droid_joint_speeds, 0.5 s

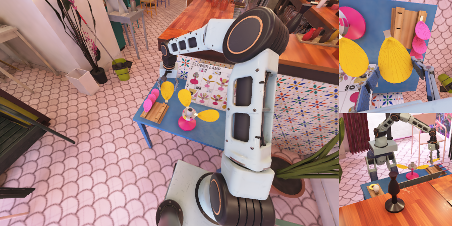R joints -15 44 36 83 -31 52 39, 512 378 202, 12 11 -99, -33 94 6, 88. Torso joints 347. Base. Camera -14 160 732, 53 20 -83, 36 -93 0

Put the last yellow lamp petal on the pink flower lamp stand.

[0.49, -0.50, 0.44, 0.89, -0.35, -0.64, -0.97, 0.41, 0.000, 0.000, 0.000, 0.000]
